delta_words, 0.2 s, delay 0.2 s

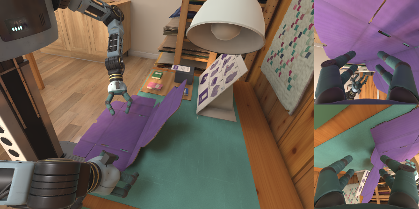R -70 444 281, 34 74 58, -80 -10 60, 61, tips 19 -39 131, 19 38 131, -19 38 131, -19 -39 131. L -130 494 608, 19 70 -69, 96 0 27, 47, tips 19 31 131, 19 -32 131, -19 -30 131, -19 30 131. Base. Camera 1246, 4 59 81, 100 -7 0

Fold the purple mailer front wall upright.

R left 60 away 55 tipnear 7 ccw 14 tipleft 12 open 15t500492500i500509500m500509500r500491500 L left 32 down 4 away 22 tipnear 1 ccw 6 tipright 1 close 13t500496501i500506500m500504500r500496501 B500500500
